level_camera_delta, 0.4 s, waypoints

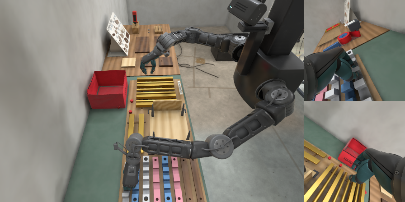R -30 679 943, -1 100 -1, -100 -1 -3, 22, tips 15 28 124, 21 65 125, 4 65 126, -12 66 122. L -130 874 328, -18 98 -1, -2 0 100, 2, tips 15 -35 124, 15 -61 125, 7 -44 67, -10 -40 59. Base. Camera 1698, -1 70 71, 100 1 0

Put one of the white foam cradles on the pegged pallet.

R500500500500500500499t500500501i500500500m500500500r500500500 L500464501500502500498t501490497i502510497m500499495r500499498 B500500500
